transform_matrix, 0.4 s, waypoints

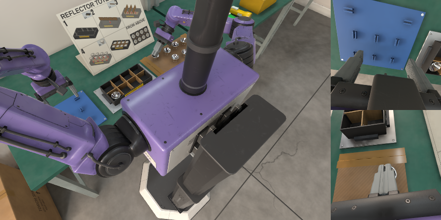R 500 -229 35, -10 70 -71, 99 14 0, 2. L 437 280 124, 0 0 -100, 5 -100 0, 94. Base. Camera -120 245 726, 38 -35 -86, -64 -76 3
right matrix: -0.102 0.990 -0.101 0.500 0.701 0.144 0.698 -0.229 0.705 0.000 -0.709 0.035; gripper: 0.002
left matrix: 0.999 0.052 0.003 0.437 0.052 -0.999 0.001 0.280 0.003 -0.001 -1.000 0.124; gripper: 0.094
base: 0.000 0.000 0.000

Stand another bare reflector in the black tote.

right matrix: -0.103 0.990 -0.101 0.500 0.703 0.144 0.697 -0.229 0.704 0.000 -0.710 0.044; gripper: 0.014
